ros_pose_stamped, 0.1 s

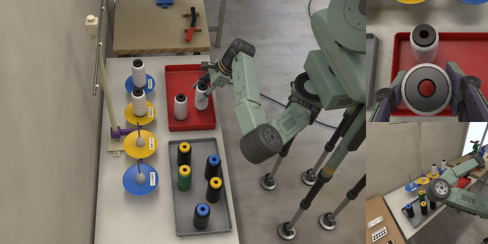R 573 -161 145, 52 -5 -85, -10 -99 0, 50. Camera 831 742 1249, -12 -57 -81, -98 18 2
pose: {position: {x: 0.5726, y: -0.1607, z: 0.1452}, orientation: {x: 0.962, y: -0.050, z: 0.270, w: 0.014}}
gripper: {position: 0.0497}

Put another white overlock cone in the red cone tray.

pose: {position: {x: 0.5727, y: -0.1603, z: 0.1406}, orientation: {x: 0.962, y: -0.050, z: 0.269, w: 0.015}}
gripper: {position: 0.0405}
